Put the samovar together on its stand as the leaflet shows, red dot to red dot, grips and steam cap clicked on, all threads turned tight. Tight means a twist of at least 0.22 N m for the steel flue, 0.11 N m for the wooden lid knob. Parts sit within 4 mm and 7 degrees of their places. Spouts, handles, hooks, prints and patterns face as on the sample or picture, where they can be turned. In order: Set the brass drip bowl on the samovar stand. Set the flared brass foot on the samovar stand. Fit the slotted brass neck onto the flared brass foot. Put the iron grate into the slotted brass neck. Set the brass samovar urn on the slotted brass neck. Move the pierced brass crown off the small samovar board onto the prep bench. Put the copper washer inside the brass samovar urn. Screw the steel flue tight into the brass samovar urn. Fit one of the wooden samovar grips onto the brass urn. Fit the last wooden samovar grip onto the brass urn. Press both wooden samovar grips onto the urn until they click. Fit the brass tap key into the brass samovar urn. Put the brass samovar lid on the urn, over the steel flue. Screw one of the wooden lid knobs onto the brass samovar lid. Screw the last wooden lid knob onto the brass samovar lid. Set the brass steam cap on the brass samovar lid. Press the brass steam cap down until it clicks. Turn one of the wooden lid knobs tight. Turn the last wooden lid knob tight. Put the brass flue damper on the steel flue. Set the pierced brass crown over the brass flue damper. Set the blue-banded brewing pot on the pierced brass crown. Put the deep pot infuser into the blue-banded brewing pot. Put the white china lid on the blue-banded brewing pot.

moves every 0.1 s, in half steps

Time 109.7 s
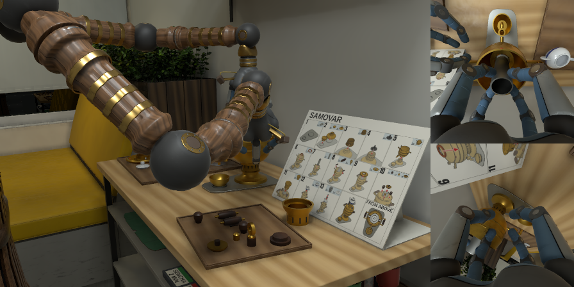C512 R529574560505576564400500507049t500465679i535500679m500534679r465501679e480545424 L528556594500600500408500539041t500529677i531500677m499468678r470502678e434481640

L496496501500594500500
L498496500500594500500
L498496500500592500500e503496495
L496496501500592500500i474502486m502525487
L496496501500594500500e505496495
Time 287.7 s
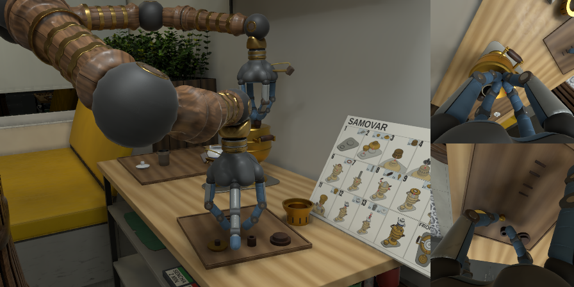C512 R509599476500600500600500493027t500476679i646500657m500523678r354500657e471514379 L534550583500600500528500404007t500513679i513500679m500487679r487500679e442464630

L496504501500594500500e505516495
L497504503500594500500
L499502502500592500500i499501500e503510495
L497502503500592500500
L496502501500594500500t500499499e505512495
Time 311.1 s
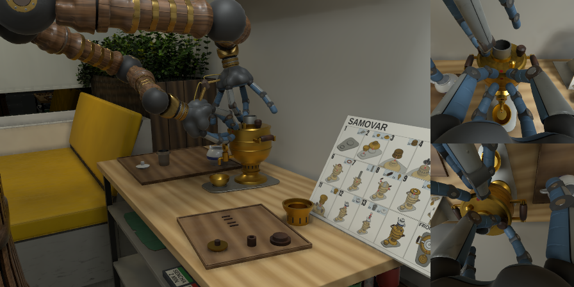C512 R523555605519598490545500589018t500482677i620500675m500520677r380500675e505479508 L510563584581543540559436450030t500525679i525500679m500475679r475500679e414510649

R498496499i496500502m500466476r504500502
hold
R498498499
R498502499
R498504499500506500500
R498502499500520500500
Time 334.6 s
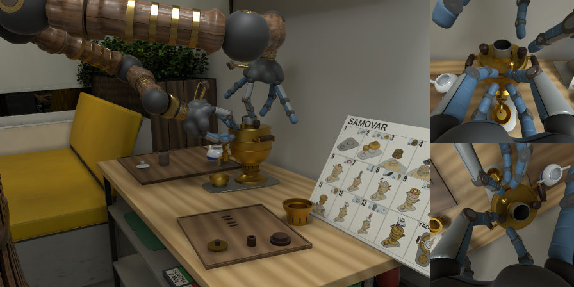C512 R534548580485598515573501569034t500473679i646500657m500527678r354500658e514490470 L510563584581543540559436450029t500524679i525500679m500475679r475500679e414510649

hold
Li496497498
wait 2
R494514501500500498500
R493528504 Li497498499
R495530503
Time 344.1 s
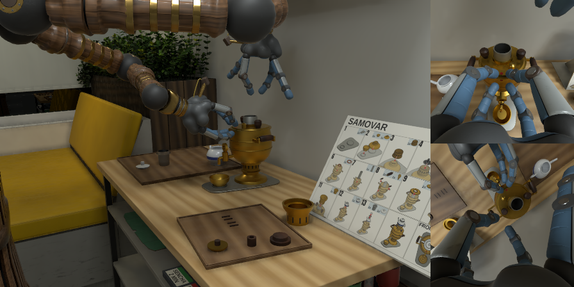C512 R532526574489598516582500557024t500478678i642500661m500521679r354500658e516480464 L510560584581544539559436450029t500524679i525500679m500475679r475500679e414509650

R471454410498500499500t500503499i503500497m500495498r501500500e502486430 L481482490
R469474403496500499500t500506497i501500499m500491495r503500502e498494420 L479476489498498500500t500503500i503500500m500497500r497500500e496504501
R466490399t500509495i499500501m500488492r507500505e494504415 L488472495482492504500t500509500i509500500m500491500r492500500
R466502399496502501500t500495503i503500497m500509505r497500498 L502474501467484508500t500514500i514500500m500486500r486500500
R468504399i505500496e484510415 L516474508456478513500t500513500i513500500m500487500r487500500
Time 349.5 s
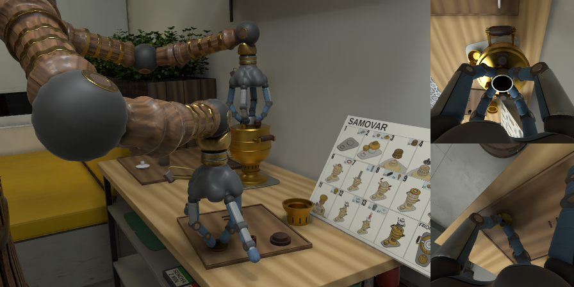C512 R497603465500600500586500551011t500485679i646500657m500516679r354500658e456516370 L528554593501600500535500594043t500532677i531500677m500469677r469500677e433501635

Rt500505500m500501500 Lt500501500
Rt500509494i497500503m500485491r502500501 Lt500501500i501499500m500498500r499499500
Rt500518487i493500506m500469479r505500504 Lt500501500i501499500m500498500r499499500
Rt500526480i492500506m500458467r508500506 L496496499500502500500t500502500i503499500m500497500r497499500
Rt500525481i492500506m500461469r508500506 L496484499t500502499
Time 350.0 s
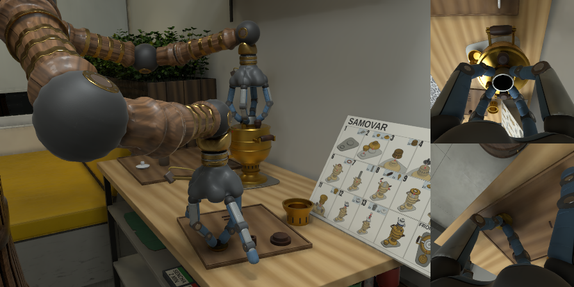C512 R497604465500600500586500551007t500488677i640500662m500515678r359500661e456516370 L528554593500600500535500594049t500535677i534500677m500466677r466500677e434501635

Ri492500506m500462470r508500506 L497468503r498500500
Ri492500505r508500506 L494452508e506462509
Rt500525482i492500505r508500505 L488444519t500503500i504500500m500496500r497500500e499440523
Ri492500505r508500505 L474460547t500510502i511501501m500489501r489501501e480460536
Ri492500505r508500505 L460486573t500516502i516501501m500483501r483501501e461492544
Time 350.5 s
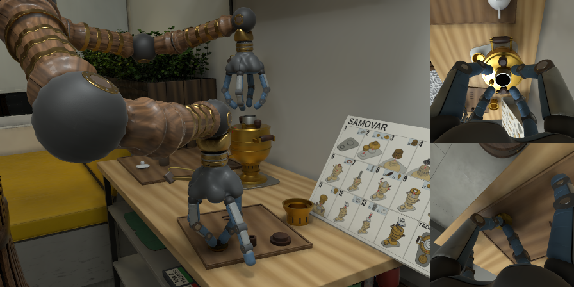C512 R497604465500600501586500551007t500488677i628500670m500514677r371500670e456516370 L526543598501600501535499594060t500540677i540499678m500461677r461500677e431491641

Ri492500505r508500505 L454508585t500519501i519500501m500480501r480500501e449512547
Ri491500504r509500504 L455520587t500519501i520500501m500480501r480500501e449516543
L454526583e448520539
Ri495500502r505500502 L454526583e449516537
L456526582
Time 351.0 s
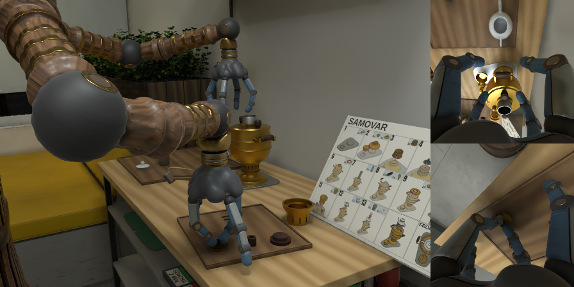C512 R497604465500600501586500551007t500488677i616500676m500514677r383500676e456516370 L513549624501600500535500593109t500564679i564500679m500436679r436500679e415496654

L456528582t500501500
L456530582m500499500
L456528582
L457526580500498500500e452508524
L458526576e456506521
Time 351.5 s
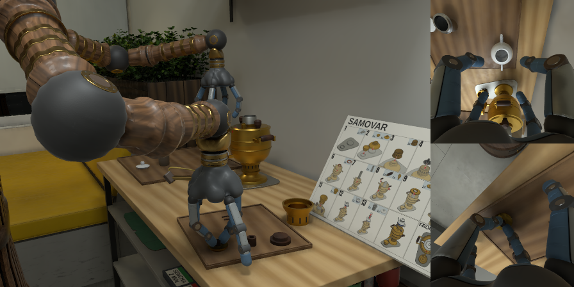C512 R497604465500600501586500551007t500488677i616500677m500514677r384500677e456516370 L503557645500600500535500594110t500565679i565500679m500435679r435500679e400501662

L463522568e462508515
L466520557e470508511
L472514548e478504509
L478512538
L488506519
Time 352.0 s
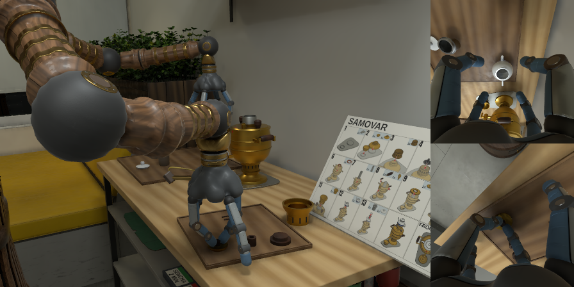C512 R497604465500600500586500551007t500488677i616500677m500514677r384500677e456516370 L494563661500600500535500594110t500565679i565500679m500435679r435500679e390503666

L495500505
hold
hold
hold
hold
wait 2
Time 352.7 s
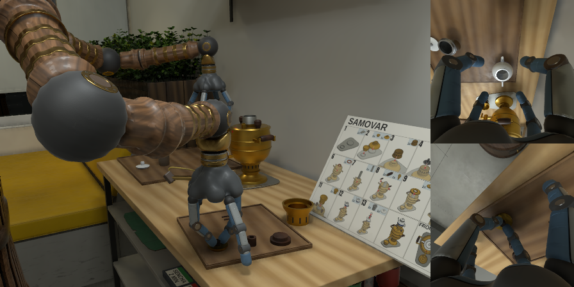C512 R497604465500600500586500551007t500488677i616500677m500514677r384500677e456516370 L494562661500600500535500594110t500565679i565500679m500435679r435500679e390503666

R500484502t500521486m500466476r501500501
R502468508t500518488m500470479
R504460526t500516489m500472481
R509456547t500515490m500474483
R514456569t500515491m500476484
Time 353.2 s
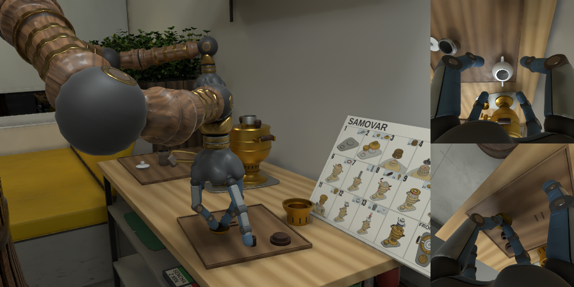C512 R498596471500600501586500551007t500487678i616500677m500514678r385500677e462515373 L494562661500600500535500594110t500565679i565500679m500435679r435500679e390503666

R517456582t500514491m500477485e582502567
R519456588t500514492m500478486e583500575
R519456588e579502580
R517456589m500479487e573500583
R519456588t500514492e570496586
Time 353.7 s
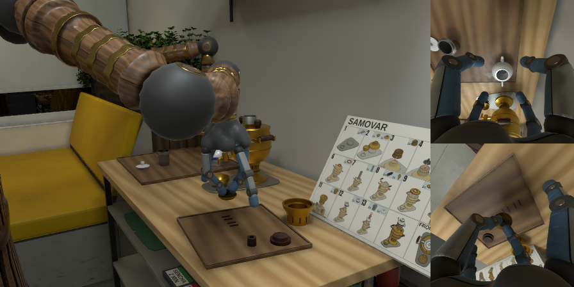C512 R504584495500600500586500551008t500487678i616500677m500514678r385500677e484515393 L494563661500600500535500594110t500565679i565500679m500435679r435500679e390503666

R519456588e566492587
R519456588m500480488e562486588
R519456588
R518456586500500500500
R518458586
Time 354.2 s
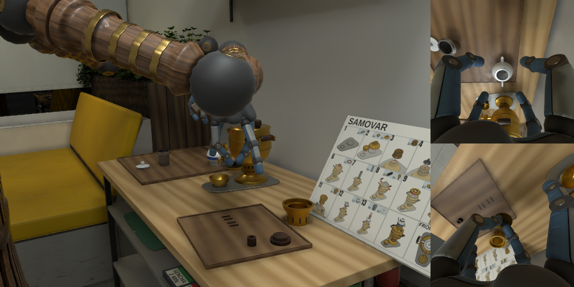C512 R511570522499600500586501550008t500487678i616500677m500514678r385500677e500511417 L494563661500600500535500594110t500565679i565500679m500435679r435500679e390503666

R518456586
R520456586501500498500e538470590
R519456588e534466591
R519456588e528468592
R518456586e524468591
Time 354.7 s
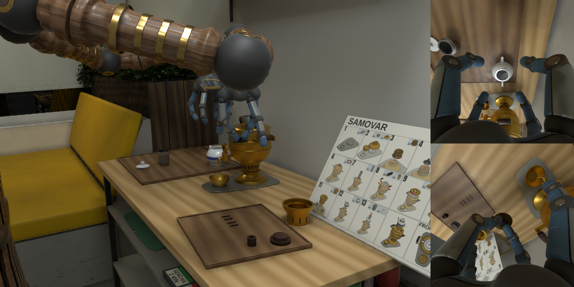C512 R517558547499600499586501550008t500487678i616500677m500514678r385500677e510503442 L494563661500600500535500594110t500565679i565500679m500435679r435500679e390502666

R520456586
R520456586
R520456584
R518456584
R518458586e499462593
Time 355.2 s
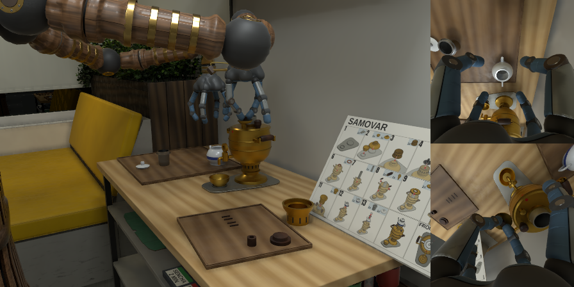C512 R523547572499600499586501550008t500487678i616500677m500514678r385500677e514494467 L494563661500600500535500594110t500565679i565500679m500435679r435500679e390503666

R520460584e495460592
R518468576e491468582
R514480567e487478577
R513494554e486488563
R512506540e487494550
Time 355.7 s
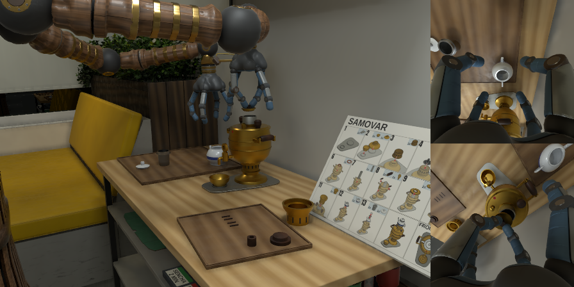C512 R527541591499600499586501551008t500487678i616500677m500514678r385500677e511486488 L494563661500600500535500594110t500565679i565500679m500435679r435500679e390502666

R507516521e491504531
R501518506e495508514
R500512498
hold
hold
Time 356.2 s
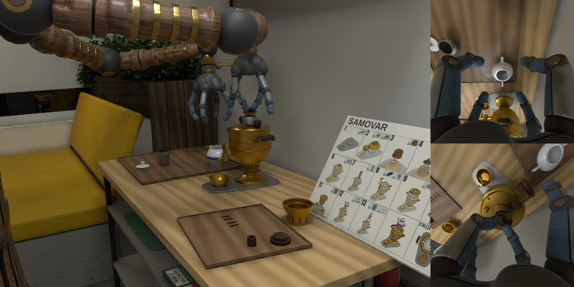C512 R529545594500600500586500550008t500487678i616500677m500514678r385500677e511486491 L494563661500600500535500594110t500565679i565500679m500435679r435500679e390502666

hold
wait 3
R499498494
hold
hold
hold
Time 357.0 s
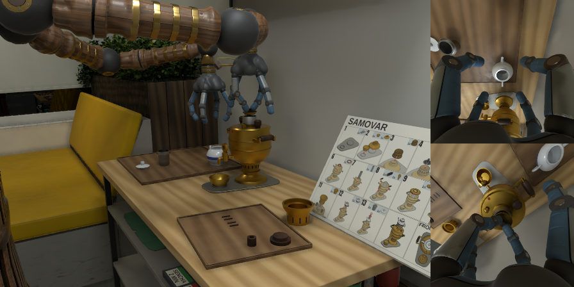C512 R529545594500600500586500550008t500487678i616500677m500514678r385500677e511487491 L494563661500600500535500594110t500565679i565500679m500435679r435500679e390503666

R499502496
R499508496
R499510494
R499510496
R499508496
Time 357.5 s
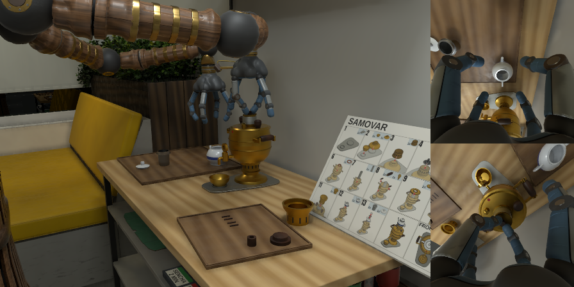C512 R528547594500600500586500551008t500487678i616500677m500514678r385500677e510488491 L494563661500600500535500594110t500565679i565500679m500435679r435500679e390503666

R499508496
R499506496
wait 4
R500502498t500507496m500490494
R501500498t500501500m500499500
Rt500499500m500501500
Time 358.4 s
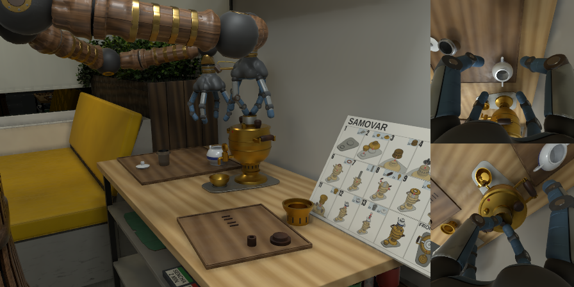C512 R529548593500600500586500551010t500486679i616500677m500515678r385500677e510489491 L494563661500600500535500594110t500565679i565500679m500435679r435500679e390503666

Rt500498500m500502500
Rt500498499m500502499
R499498496t500497500m500503500
R499484496t500491500i513500494m500507500r487500493
R499466494t500494501i515500492m500503501r483500491
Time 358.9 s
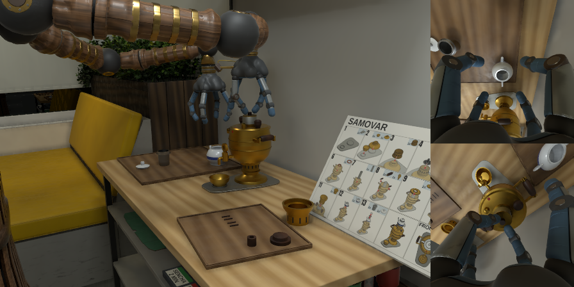C512 R529547593500600500586500550018t500481678i619500676m500519678r382500676e510488491 L494563661500600500535500594110t500565679i565500679m500435679r435500679e390503666

R501452479500498500500t500492501i517500490m500507501r483500490
R507452459t500490501i516500489m500511501r484500489e511476477
R517476432500496500500t500485500i513500491m500516500r486500490e515492449
R522504411500494500500t500483500i510500492m500518500r490500492e515512426
R524526404500494502500t500483500m500519500r494500495e512524419
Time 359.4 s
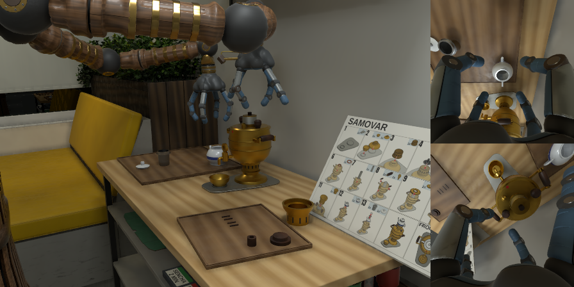C512 R532539580501600500585499553054t500462679i642500661m500536678r357500660e514486478 L494563661500600500535500594110t500565679i565500679m500435679r435500679e390502666

R523536406500494502500t500483500i503500497m500519500e506530422
R522542409498494500500t500484500i502500498m500518500e502528423
R522544411498492500500
R522544412500492500500
R522544411500492500500
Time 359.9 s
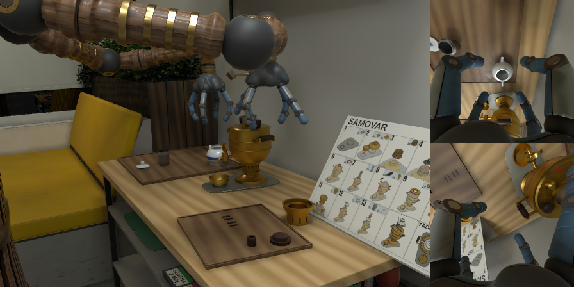C512 R539551555501600500581499559098t500441679i646500657m500559679r354500658e514494453 L494563661500600500535500594110t500565679i565500679m500435679r435500679e390503666

R522546409498492500500e487528429
R522544411498492500500e486520431
R522544411500494500500e484520432
R520546413500494500500e480524435
R522546412498492500500e479520439
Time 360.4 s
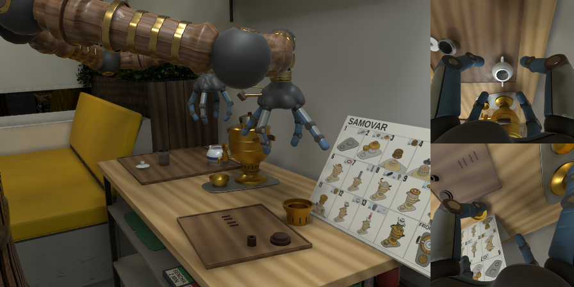C512 R546566528500600500575500566099t500441679i646500657m500559679r354500658e509501432 L494563661500600500535500594110t500565679i565500679m500435679r435500679e390503666

R521546415498492500500
R519552417500494500500
R518556422500496500500
R515558433500496500500e477522464
R512558448500496500500e482518476
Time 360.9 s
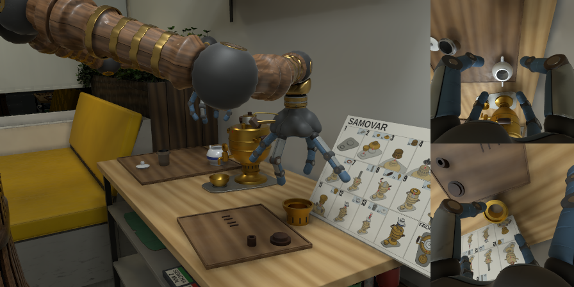C512 R551581507500600500571500570099t500441679i646500657m500559679r354500658e501508416 L494562661500600500535500594110t500565679i565500679m500435679r435500679e390502666

R508554463
R503548477500498498500
R501536487
R499524494
R498512499
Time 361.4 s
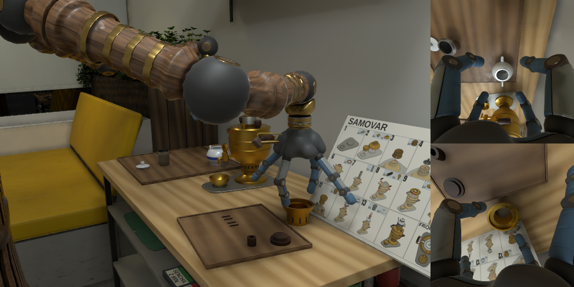C512 R552592502500600500571500571099t500441679i646500657m500559679r354500658e497513413 L494563661500600500535500594110t500565679i565500679m500435679r435500679e390502666

hold
hold
R498498499
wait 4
R499498502
hold
hold
hold
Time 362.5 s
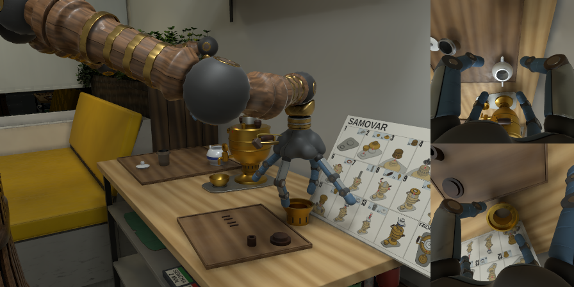C512 R552592503500600500571500571099t500441679i646500657m500559679r354500658e497514413 L494563661500600500535500594110t500565679i565500679m500435679r435500679e390502666

R496502501500494500500
R496508501500490500500
R498514500500488500500
R499516502500490500500
R499518502500494500500
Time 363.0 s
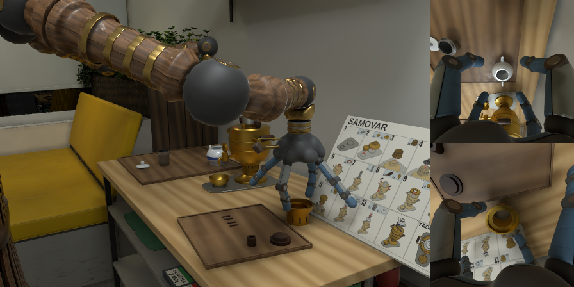C512 R552596503500600500565500576099t500441679i646500657m500559679r354500658e497514414 L494562661500600500535500594110t500565679i565500679m500435679r435500679e390502666

R498518500t500503500m500498500
R498512499t500509500m500492500
R498506499t500513500m500488500
Rt500503500m500493500
Rt500504499i499500502m500494499r502500501
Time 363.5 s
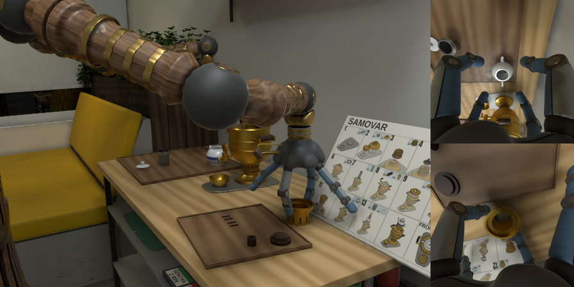C512 R552599503500600500564500577080t500451679i646500657m500550679r354500658e497516414 L494562661500600500535500594110t500565679i565500679m500435679r435500679e390502666

Rt500508497i495500504m500489497r505500504
Rt500515495i492500506m500481493r508500506
Ri492500506m500481493r508500506
Rt500515495i492500506m500479493r508500506
Ri492500505r508500505
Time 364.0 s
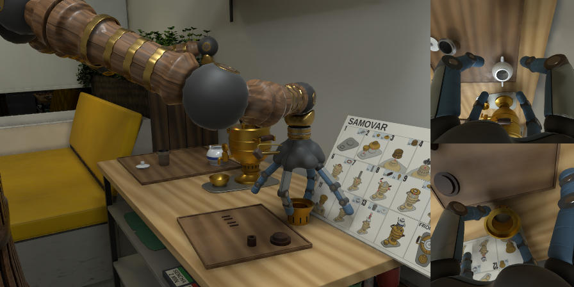C512 R552599503500600500564500577075t500453678i637500665m500547678r364500665e497516415 L494563661500600500535500594110t500565679i565500679m500435679r435500679e390502666

Ri492500505r508500505
Rt500515495i492500505r508500505
Ri493500504r508500505
R498496500i493500504r508500504
R498482500i494500504r508500504e510486506
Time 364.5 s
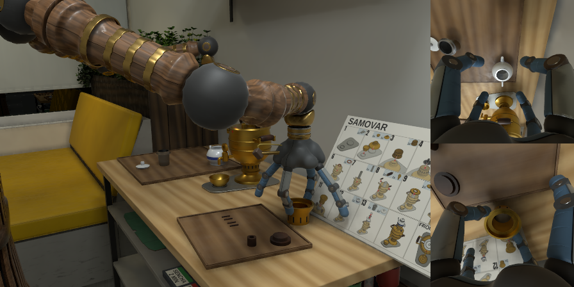C512 R552599503500600500564500577075t500453678i625500672m500548678r376500673e497516415 L494562661500600500535500594110t500565679i565500679m500435679r435500679e390502666

R497462503i495500503r507500504
R493442512i494500503m499479493
R489430525i494500503r504500502
R488422544
R484420561e533464546
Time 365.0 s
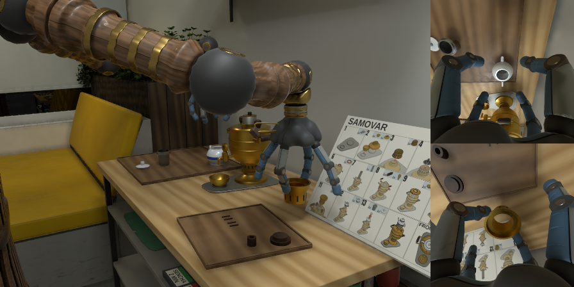C512 R550583509500600500564500577075t500453678i617500676m500548678r384500677e501509416 L494562661500600500535500594110t500565679i565500679m500435679r435500679e390502666

R480424573e536462557
R477430577e534466564
R474436582e531470571
R477438584e528474574
R475440584e527470578
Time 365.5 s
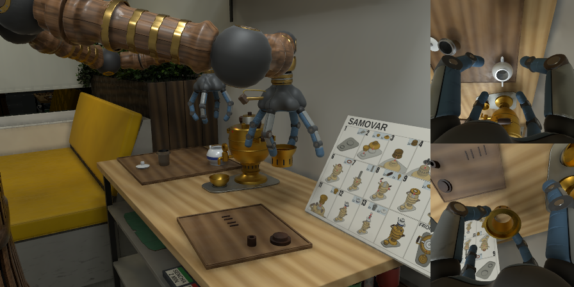C512 R545564531500600500564500577075t500453678i616500677m500548678r385500677e510500433 L494563661500600500535500594110t500565679i565500679m500435679r435500679e390503666

R475442584
R475442584
R477442584
R477440584e512466587
R475440584e509462588
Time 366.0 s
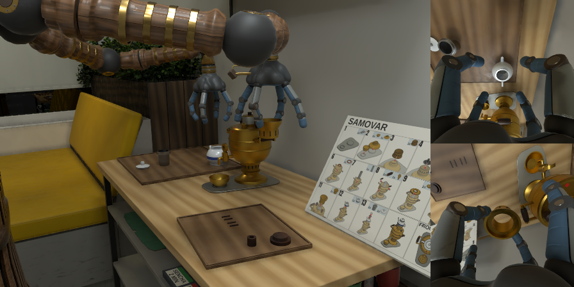C512 R539550553500600500564500577075t500453678i616500677m500548678r385500677e515491454 L494563661500600500535500594110t500565679i565500679m500435679r435500679e390503666

R477440584e504462587
R475444584e500462588
R475444584
R475448584
R478462579
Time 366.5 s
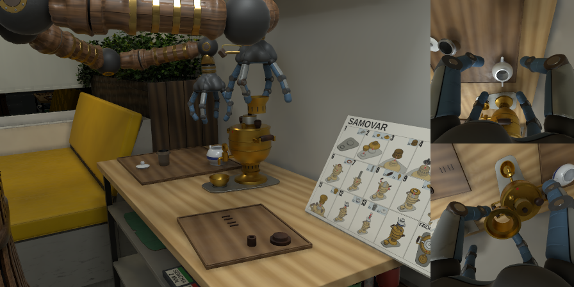C512 R533535577500600499564501577075t500453678i616500677m500548678r385500677e514481478 L494563661500600500535500594110t500565679i565500679m500435679r435500679e390503666

R480478571
R484502553e485494557
R488520536e488502538
R493526516m501479493
R497522503
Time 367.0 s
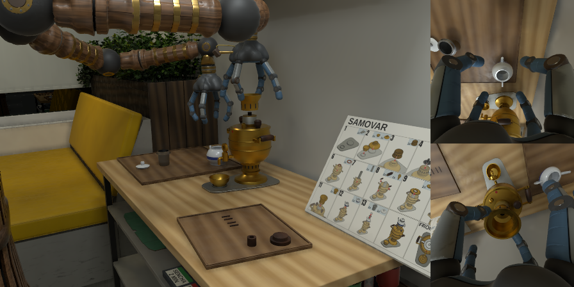C512 R529535594500600499564501577075t500453678i616500677m500548678r385500677e511479492 L494563661500600500535500594110t500565679i565500679m500435679r435500679e390503666

R498510499
R497502497
hold
hold
hold
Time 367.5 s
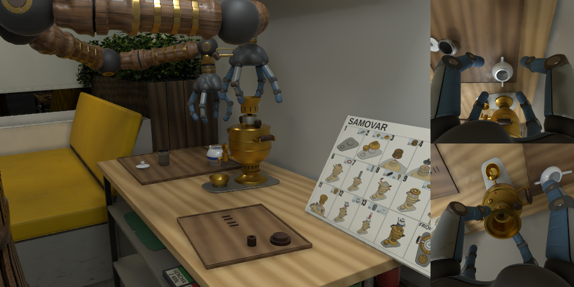C512 R529537594500600500564500577075t500453678i616500677m501548678r385500677e511481491 L494563661500600500535500594110t500565679i565500679m500435679r435500679e390503666

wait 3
R499496496
R499496494
Rm498479493
R499498496
hold
hold
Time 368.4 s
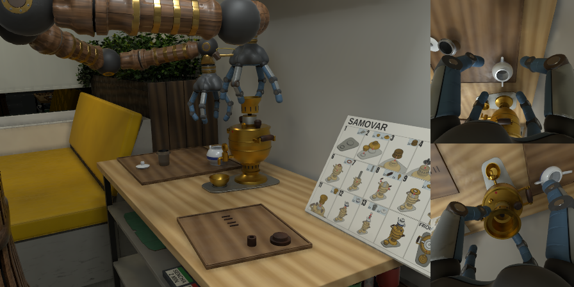C512 R529537594500600500564500577075t500453678i616500677m499548678r385500677e511481491 L494563661500600500535500594110t500565679i565500679m500435679r435500679e390503666

R499502496
R499508494
R497510495m501479493
R497508497
R499508496
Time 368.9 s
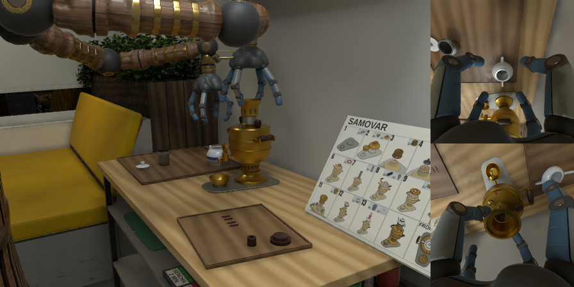C512 R529539593500600500564500577075t500453678i616500677m500548678r385500677e511482491 L494563661500600500535500594110t500565679i565500679m500435679r435500679e390503666

R499508496
hold
hold
hold
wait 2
R499506496 L502510489
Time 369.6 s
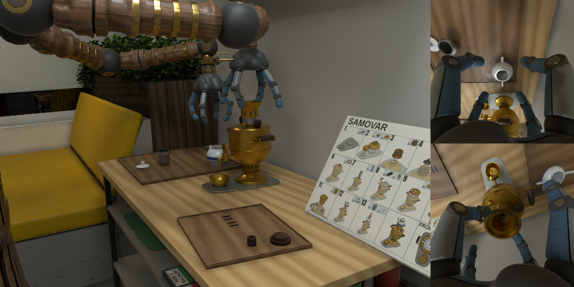C512 R529540593500600500564500577075t500453678i616500677m501548678r385500677e511483491 L494563661500600500535500594110t500565679i565500679m500435679r435500679e390503666

R499516496 L506524482
R499520496 L512538472
R500518498 L515548468
R498514499 L516554463
R497508497t500511497m499484496 L516556463e526520479
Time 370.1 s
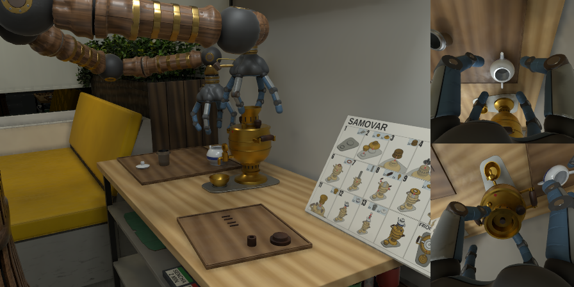C512 R529546593500600500564500577075t500453678i616500677m501548678r385500677e511486491 L498574654500600500535500594110t500565679i565500679m500435679r435500679e393509663

Rt500504499m500495499 L512550471e523516482
R499496496t500499500m500501500 L507540478e517518484
Rt500499500 L505532485e515522484
Rt500498500m500501500 L502522491e512514489
R498498499t500498500m500502500 L499512496
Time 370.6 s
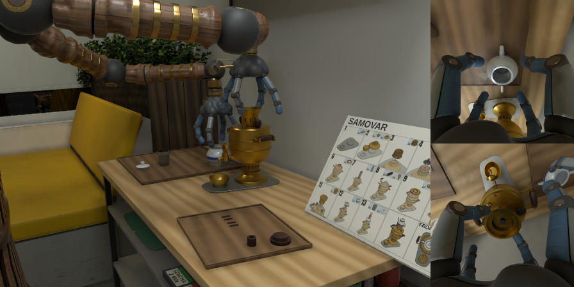C512 R529546593500600500564500577079t500451678i616500677m501550678r385500677e511486491 L500586649500600500535500594110t500565679i565500679m500435679r435500679e396514659

Rt500494500i506500497m500506500r494500497
Rt500493500i516500491m500507500r482500491
R499494496t500494500i517500491r480500489 L499496496
R499482496i516500490r481500488
R501468494i514500490r487500490
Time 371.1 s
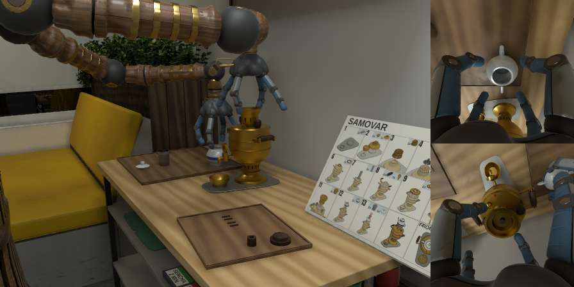C512 R529545593500600500564500577094t500443679i631500669m501557678r367500668e511485491 L500586649500600500535500594110t500565679i565500679m500435679r435500679e395514659

R508460473498498500500i512500491r491500492e505476488
R519458450498498499500i508500493r495500496e512474471
R530468427496496499500e514484454
R537480411496494499500i501500499e515492441
R541484404494494499500i503500497r495500496e513488435
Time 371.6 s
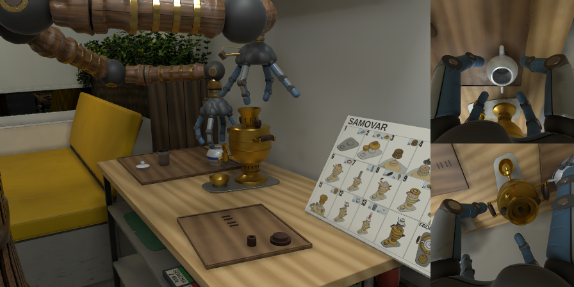C512 R535536579501600497561501579095t500443679i641500662m501557678r357500660e514480478 L500586649500600500535500594110t500565679i565500679m500435679r435500679e395514659

R541484404493494497500i503500497e513462431
R539486404493494497500i505500496r498500498e510462436
R539484404492494500500e506478439 Le511500495
R539486404492492500500i505500496e503482444
R539486404491492498500i504500497e500460440 Le510502498
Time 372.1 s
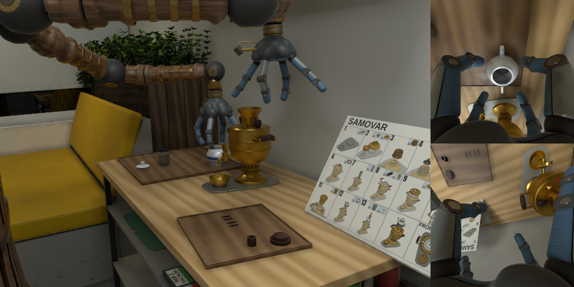C512 R546532552503600491556506583095t500443679i644500659m501557678r354500658e517473458 L500586649500600500535500594110t500565679i565500679m500435679r435500679e395514659

R539484404491494498500i502500498e496452441
R539486404491494498500e495474446 Le509504496
R539484406492494500500e493484446
R539484406494494499500
R538488407494494499500
